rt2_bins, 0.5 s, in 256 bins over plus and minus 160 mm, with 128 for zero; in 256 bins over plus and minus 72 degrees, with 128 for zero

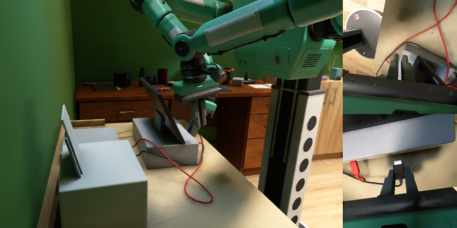R 415 -26 40, 30 -9 -95, -29 -96 0, 20. L 508 123 133, -19 4 -98, 97 -16 -20, 7. Camera 988 694 372, -53 -80 -28, -84 55 4

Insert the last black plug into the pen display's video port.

0 133 126 128 128 127 128 255 136 113 90 125 111 128 255
